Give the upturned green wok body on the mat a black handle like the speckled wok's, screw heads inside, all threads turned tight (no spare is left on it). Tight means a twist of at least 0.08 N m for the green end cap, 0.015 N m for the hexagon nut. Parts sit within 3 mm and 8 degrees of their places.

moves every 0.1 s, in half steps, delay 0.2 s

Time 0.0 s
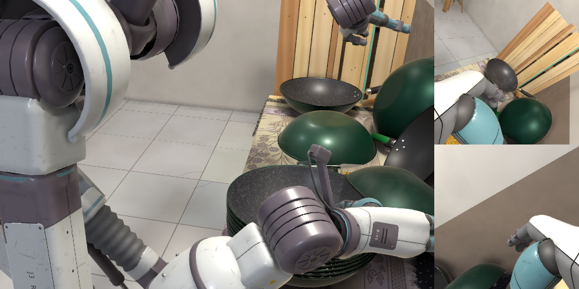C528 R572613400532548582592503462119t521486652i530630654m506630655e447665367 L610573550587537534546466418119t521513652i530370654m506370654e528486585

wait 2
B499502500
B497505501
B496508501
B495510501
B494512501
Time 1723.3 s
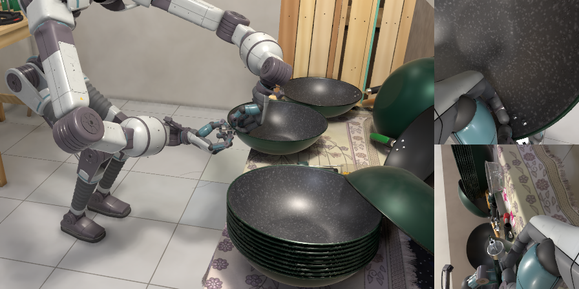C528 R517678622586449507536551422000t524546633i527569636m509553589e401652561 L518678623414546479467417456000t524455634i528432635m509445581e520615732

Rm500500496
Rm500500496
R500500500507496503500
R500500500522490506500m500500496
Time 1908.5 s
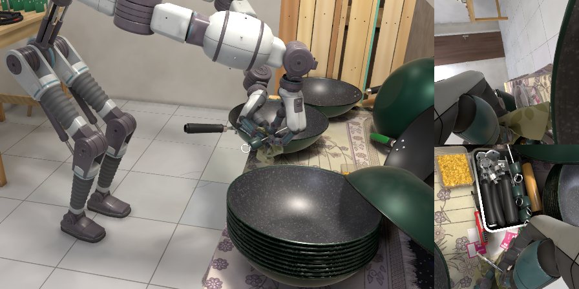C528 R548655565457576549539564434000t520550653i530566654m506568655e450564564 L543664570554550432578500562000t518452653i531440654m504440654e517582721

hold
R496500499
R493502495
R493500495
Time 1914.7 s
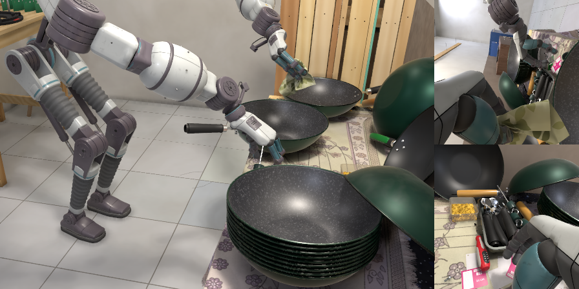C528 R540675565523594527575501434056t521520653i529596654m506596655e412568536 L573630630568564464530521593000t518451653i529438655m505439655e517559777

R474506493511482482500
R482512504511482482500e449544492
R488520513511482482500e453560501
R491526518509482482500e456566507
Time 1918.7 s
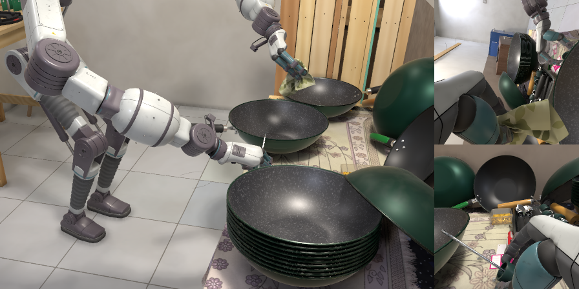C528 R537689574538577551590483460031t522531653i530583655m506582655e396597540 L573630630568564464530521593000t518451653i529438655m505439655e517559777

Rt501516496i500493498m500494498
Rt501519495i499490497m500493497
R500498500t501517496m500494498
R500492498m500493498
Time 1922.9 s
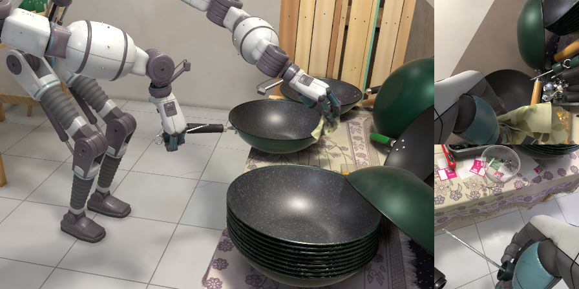C528 R462662578476579557537562430028t521534653i529582654m505582655e366559523 L594652581557581511440531574000t518451653i529437655m505439655e508593701

R439492531500500529500 L511542473496482503500
R439490531500500529500 L508546478496486503500e464500430
R439490531499498527500 L505552485496486503500e464494434
R444490527499498525500 L502550489496486503500e464492434
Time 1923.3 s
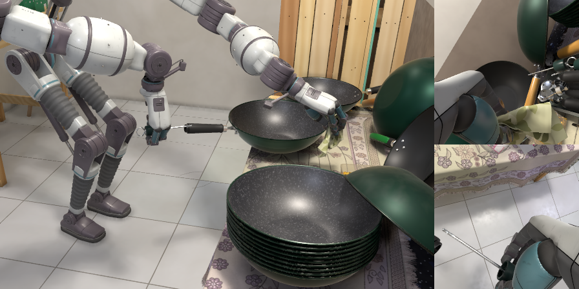C528 R450660584464574557525567430028t521534653i529582654m505582655e366559523 L596660576553584516431531566000t518451653i529437655m505439655e500594684

R465494517501498516500 L497544496e470500453
R489498506502498508500 L496534499e479506476
L493532504
L489534504
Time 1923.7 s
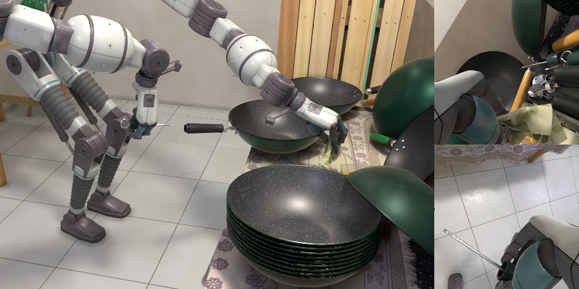C528 R439658588453568556517569430028t521534653i529582654m505582655e367558523 L596670575550585519426530560000t518451653i529437655m505439655e493593674

L487532505
L481528506
L479526508
L480526510
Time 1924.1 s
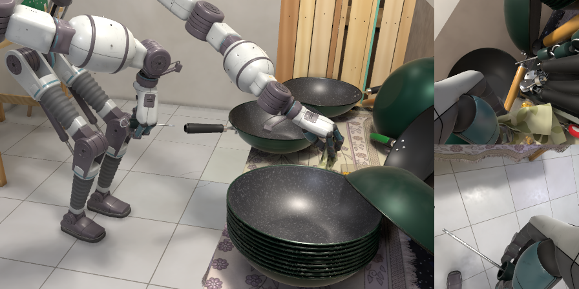C528 R440658588452567556516570430028t521534653i529582654m505582655e368559523 L593677575550585518426531560000t518451653i529437655m505439655e492597675

L475526507
L475522507
L473520509
L471518510
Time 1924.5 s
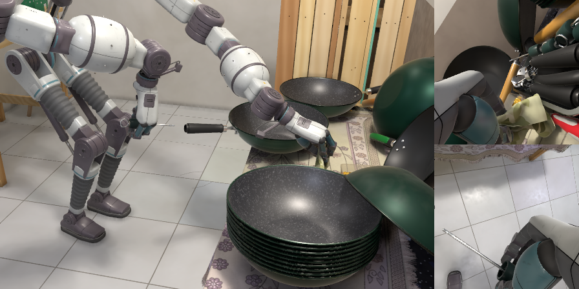C528 R440658588452567556516570430028t521534653i529582654m505582655e368559523 L588682577550585518426531560000t518451653i529437655m505439655e492601680

L469516510
L473514509
L483510505
hold
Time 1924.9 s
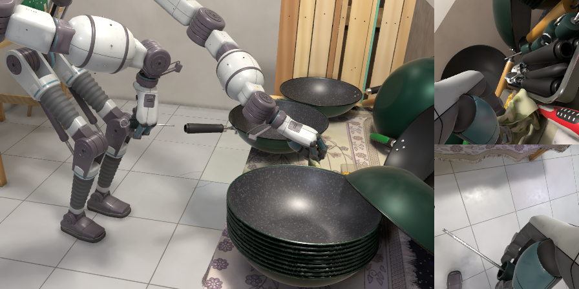C528 R440658588452567556516570430028t521534653i529582654m505582655e368559523 L581686580550585518426531560000t518451653i529437655m505439655e493605686

hold
hold
hold
hold
hold
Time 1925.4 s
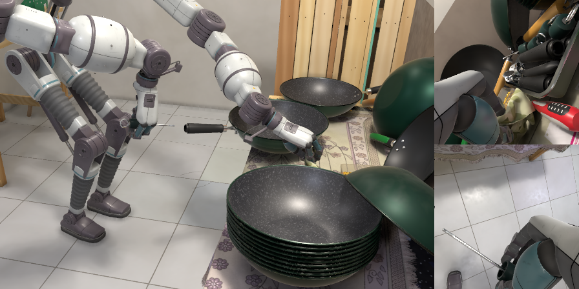C528 R440658588452567556516570430028t521534653i529582654m505582655e368559523 L581687580550585518426531560000t518451653i529437655m505439655e493605686

R498500500
hold
L500498502
hold
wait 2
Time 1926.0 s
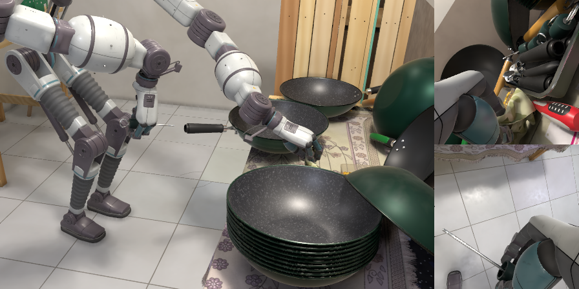C528 R440658588452567556516570430028t521534653i529582654m505582655e368559523 L581686580550585519426531560000t518451653i529437655m505439655e494605686

Lt505484495i501511496m501504497
Lt504497498i501495501m501492499
Lt503512500i501483501m501480500
Lt502518500i499483499
Lt501520501i500480499m500483500
Lt500511500i500489499
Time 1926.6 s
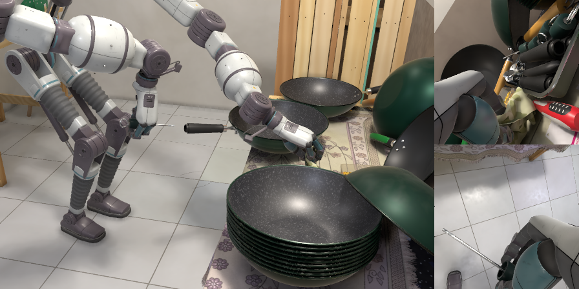C528 R440658588452567556516570430028t521534653i529582654m505582655e368559523 L581686580550585518426531560015t521459653i530425655m506423655e494605686

Lt500503500
hold
hold
hold
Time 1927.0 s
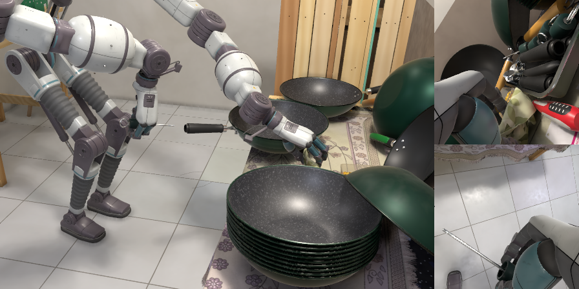C528 R440658588452567556516570430028t521534653i529582654m505582655e368559523 L581686580550585519426531560035t521469653i530414654m506415654e493605686

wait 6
L498480498
L493446497
L490418500498500500500
L487412507494504501500
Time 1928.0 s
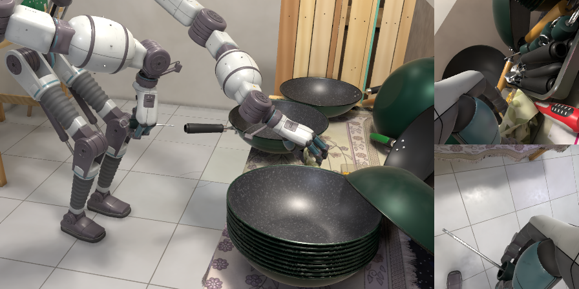C528 R440658588452567556516570430028t521534653i529582654m505582655e368559523 L580679580550585518426531560034t521469653i530414654m506415654e496604689

L486412513492508502500e544478567
L485416517490508502500e541478571
L479424529487510505500e537484582
L471438547485512505500e531494604
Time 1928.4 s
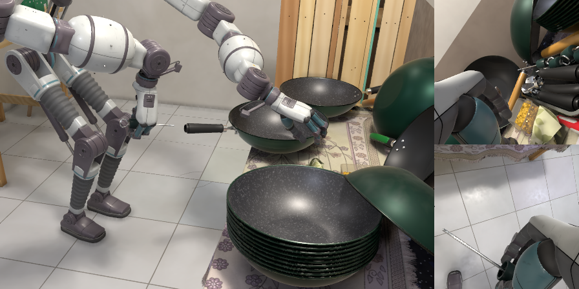C528 R440658588452567556516570430028t521534653i529582654m505582655e368559523 L577662582550586511429534561034t521469653i530414654m506415654e505600703

L475456546486510503500i500501500e522498589
R500500502 L484482524
hold
hold
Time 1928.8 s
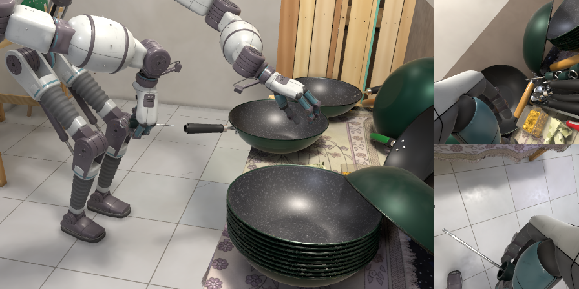C528 R440658589452568556516570430028t521534653i529582654m505582655e368559523 L572652589549587500432538563034t521469653i530415654m506415654e509599720

L502502500
L500500502500502500500
L497496507498502500500
L483478528492506502500
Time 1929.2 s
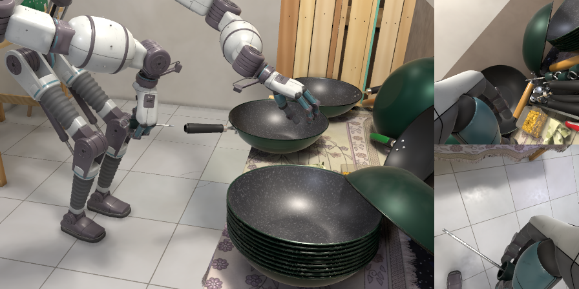C528 R440658589452567556516570430028t521534653i529582654m505582655e368559523 L572653589549587500432538563034t521469653i530415654m506415654e509599719

L465462552484512503500
L454460564480516504500e505502615
L448468567480516504500e499502616
L442482565478518504500e488510615
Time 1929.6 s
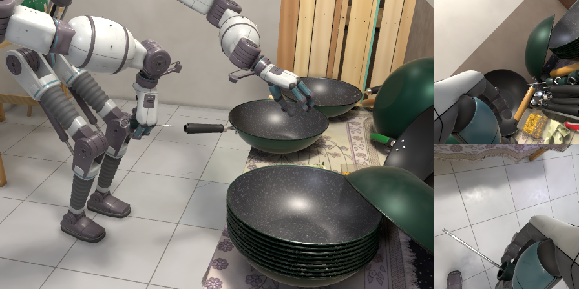C528 R440658589452567556516570430028t521534653i529582654m505582655e368559523 L564645599547587486437544564034t521469653i530415654m506415654e511600736

L435496562478520504500e478518613
Rt500515497i500489497m501493498 L433498562476518505500e471518610
L438498559478516504500e467514600
L460500536486512503500e478508562
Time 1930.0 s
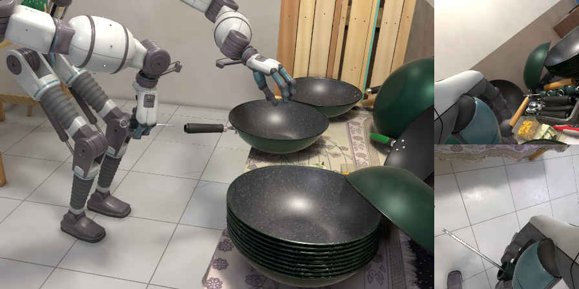C528 R440658588452567557516570430028t521533653i529582654m506582655e368559523 L551643612541585466444553564034t521469653i530415654m506415654e507603760

L486500511
L498502498
hold
L495500503t500502500i500498500m500498500
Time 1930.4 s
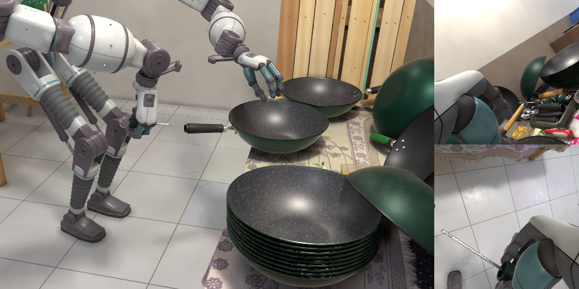C528 R440658588452567556516570430028t521533653i530582654m506582655e368559523 L547643614539583461446555564034t521469653i530415654m506415654e504604768

R502500502 L467500509492506502500t500506500i500494500m500495500
R505500503 L436504515484512501500t500509500i500491500m500491500
R507502503 L418508518482514502500t500508500i500492500m500492500e459534549
R507502503 L416506519482516504500i500495500e459532549
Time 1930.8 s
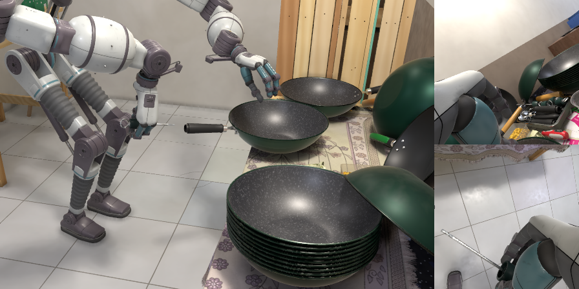C528 R440658589452567556516570430028t521533653i530582654m506582655e368559523 L540643616537581455448558563044t521474653i530410654m506410654e500607773

R507502503 L418506516480516504500e452534546
R507502503 L418512518480516504500e445540544
R507500503 L422518518482514504500e441544540
R507502503 L422528520484512503500e434550536
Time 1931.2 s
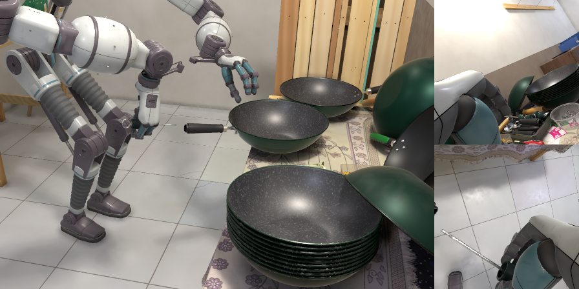C528 R442659589452567556516570430028t521533653i530582654m506582655e370559523 L520645620528574439454566559053t521479653i530405654m506405654e490614783

R507500503 L426534519486512501500e425554533
R507502503 L428540518486512501500e416558531
R507502503 L436546517486510503500
R507502503 L445552513486510503500
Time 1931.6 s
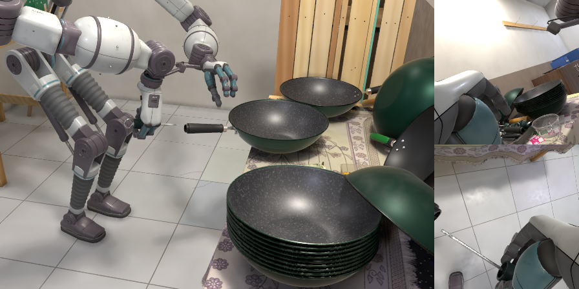C528 R443659590452567556516570430028t521533653i530582654m506582655e372560523 L505651623522568430458571556053t521479653i530405654m506405654e475625790

R507502503 L467564500488508502500
L488572492494506501500
R504500499 L496548493
R502500500 L500516498498500500500
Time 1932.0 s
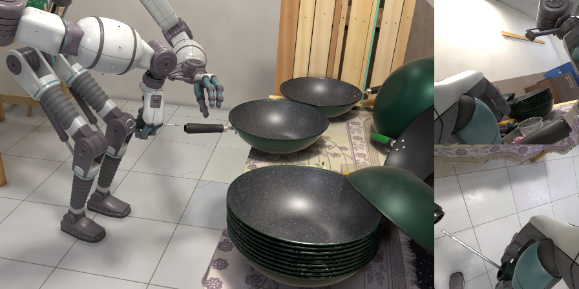C528 R444659590452567556516570430028t521533653i530582654m506582655e373560524 L497665623516563424460575554053t521479653i530405654m506405654e453640790

hold
Rt501516496
L502500500
hold
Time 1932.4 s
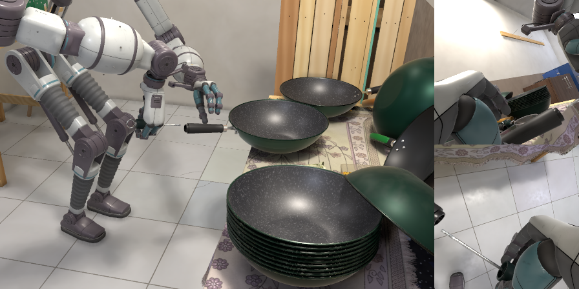C528 R444659591452567556516570430028t521533653i530582654m506582655e373560524 L497666623516563424460575553054t521479653i530405654m506405654e449643788

L506504499
L516510499
L524514497
L526514497
L525516495
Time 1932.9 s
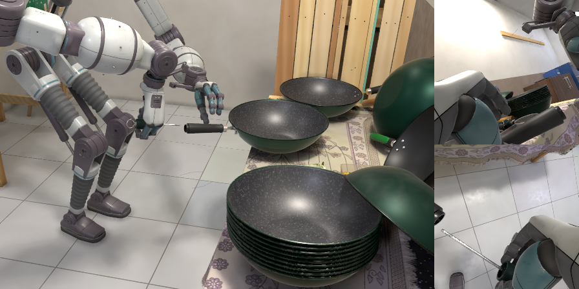C528 R444659590452567556516570430028t521533653i530582654m506582655e373560524 L500667623517563424460575553054t521479653i530405654m506405654e448644787

L521516494
L519518492
L516516487
L511518482
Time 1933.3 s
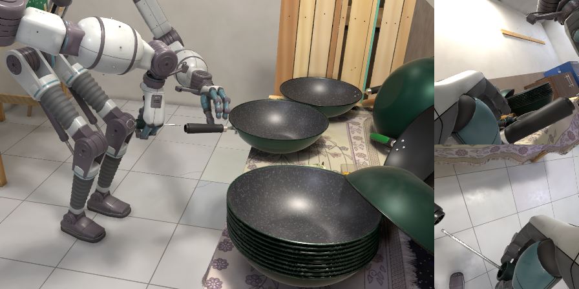C528 R444659590452567556516570430028t521533653i530582654m506582655e373560524 L505671622516563424460575553054t521479653i530405654m506405654e447646783

L508518478
L507514482
hold
L500502500
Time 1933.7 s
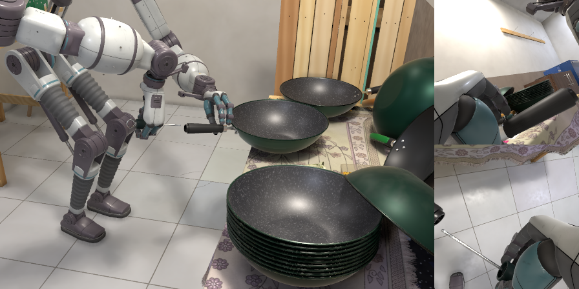C528 R444659590452567556516570430028t521533653i530582654m506582655e373560524 L507674618516562424460575553054t521479653i530405654m506405654e446649777

hold
hold
Lt500495500i500503500m500503500
Lt500494500i500505500m500505500
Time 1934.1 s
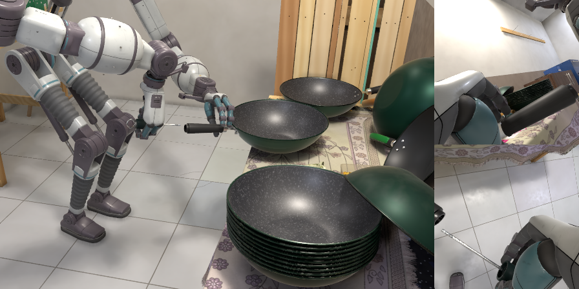C528 R444659590452567556516570430028t521533653i530582654m506582655e373560524 L507675618516563424460575553053t521479653i530405654m506405654e446649777

Lt500494500
Lt500496500i500505500m500505500
Rt502516496 Lt500497500i500505500m500505500
Lt500497500i500505500m500505500
Lt500497500i500505500m500505500
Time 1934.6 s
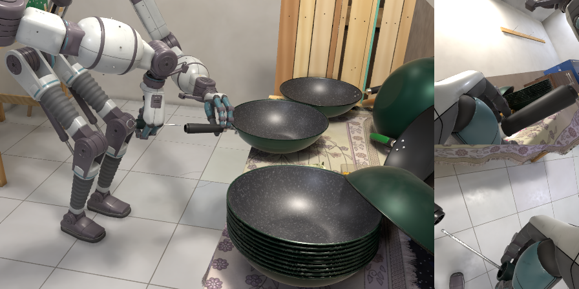C528 R444659590452567556516570430028t521533653i530582654m506582655e373560524 L507675617516563424460575553041t521472653i530411654m506411654e446649777

Lt500496500i500505500m500505500
Lt500496500i500505500m500505500
Lt500496500i500499500m500499500
Lt500496500m500498500
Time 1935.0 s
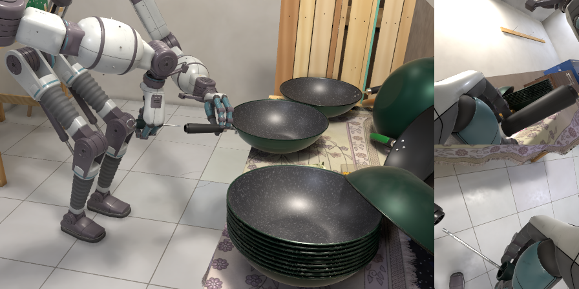C528 R444659590452567556516570430028t522533653i530582654m506582655e373560524 L507675617516563424460575553032t521469653i530416655m506416655e446649777

Lt500496500m500498500
Lt500496500
Lt500496500
Lt500499500i500502500m500501500
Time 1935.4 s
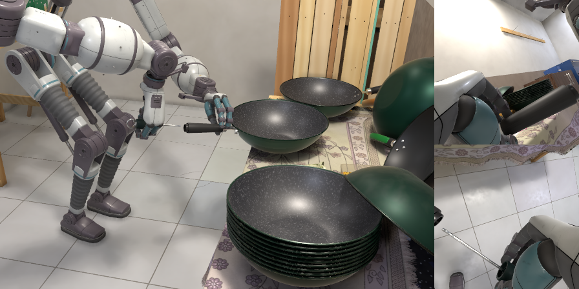C528 R444659590452567556516570430028t522533653i530582654m506582655e373560524 L507675618516563424460575553028t521464653i530415655m506415655e446649777

Lt501493498i500506499m500503499
Lt501485495i500511497m500506498
Lt502480493i500513496m500507497
Lm500506498
Lt502481494m500506498
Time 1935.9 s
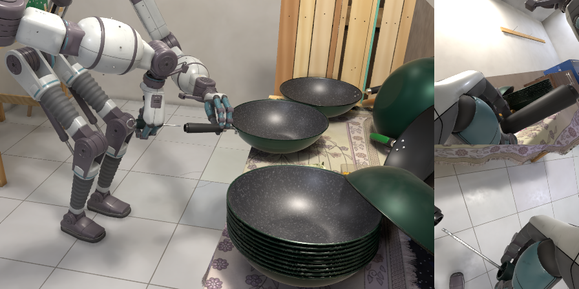C528 R445659590452567556516570430028t522533653i530582654m506582655e373560524 L507675617516563424460575553024t522462653i530418654m506417654e446649777

hold
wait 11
R500508508500504498500
R497514515501508496500
R500512512
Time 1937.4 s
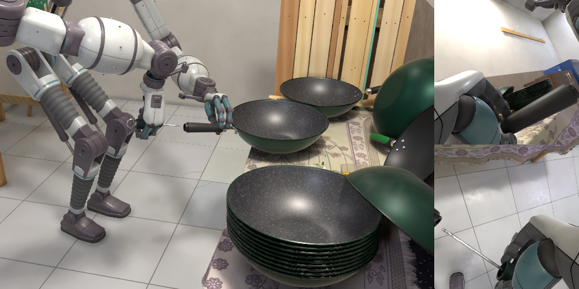C528 R445660591453568557516570430028t522533653i530582654m506582655e373561524 L507675617516563424460575553023t521461653i530418654m505418654e446649777

R507504505500502498500
R515502505
R520504508
R524506509e529500504
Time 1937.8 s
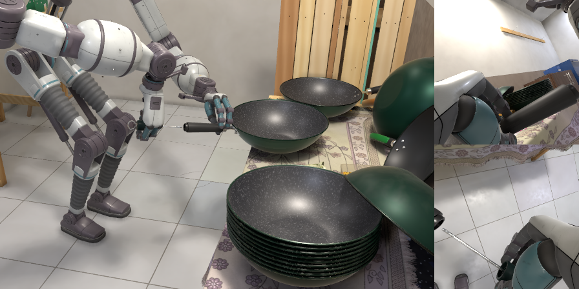C528 R446662593456568558515570430028t522533653i530582654m506582655e374562524 L507675617516563424460575553023t521461653i530418654m505418654e446649777

R527506511
R531506512
R533506514
R533506514
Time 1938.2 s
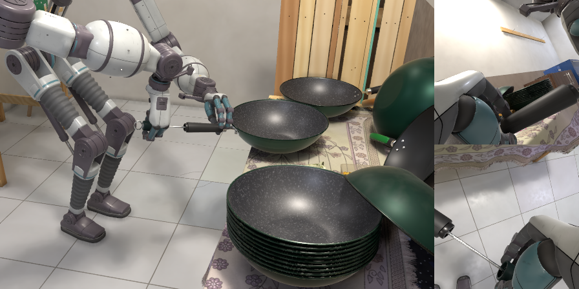C528 R451663595456568558515570430028t522533653i530582654m506582655e381563525 L507675617516563424460575553023t521461653i530418654m505418654e445649777

R538506515
R539506513
R531506512t502511497i500496499m500494498
R522504510m500496499 Lt505481494m501506498
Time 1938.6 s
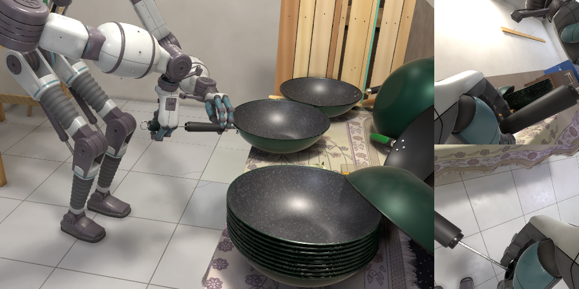C528 R459665598456568558515570430007t523547650i529572652m506576653e389565527 L508675618517563424460575553023t520461652i530418654m505417654e446649777

R518502509i500498500
Rt500503500i500498500m500497500
Ri500497500
R500500500t500503500m500497500
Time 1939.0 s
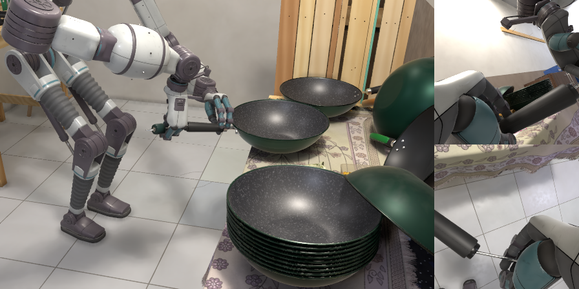C528 R463665600456568558515570430000t523552649i529570652m506572652e393566528 L507675618516563424460575553023t521461652i530418654m506418654e446649777

Rt500503499i500496499m500497500
Rt500504499i500495499m500497500 L500500500
Rt500500501i500498500m500499501
Rt499493503i500502501m500501501
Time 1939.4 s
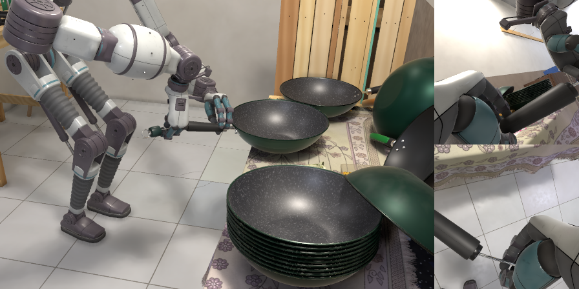C528 R463665600456568558515570430000t523553649i529569652m506570652e393566528 L507675617516563424460575553023t521461652i530418654m506418654e446649777

Rt499491503i500503501m500502501
Rt499494502i500502501m500501501
Rt500504499i500497500m500498500
Rt501513496i500492498m500495498
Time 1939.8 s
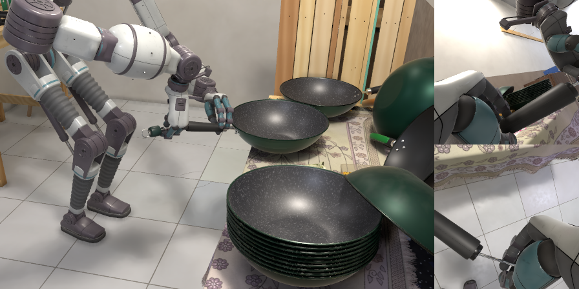C528 R463665600456568558515570430005t522546652i529572653m506571654e393566528 L507675617516563424460575553023t521461652i530418654m506418654e445649777

Rt502513496i500491497
Rt501509497i500493498m500496499
Rt501503499i500496499m500499500
Rt500496501i500501500m500501501
